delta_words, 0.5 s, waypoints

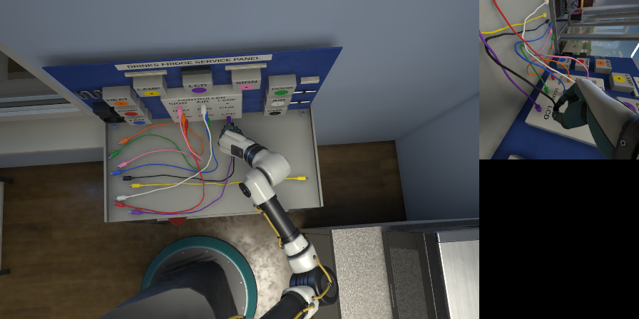R -23 1116 289, -2 64 76, -100 -2 -1, 0, tips 14 37 124, 16 58 126, 6 45 62, -10 43 56, -22 42 51. Base. Camera 1270, 0 98 18, 100 0 0

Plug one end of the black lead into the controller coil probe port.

R left 10 up 3 away 16 ccw 5 tipleft 1t504511496i502489496m500500500r500500500l501500500
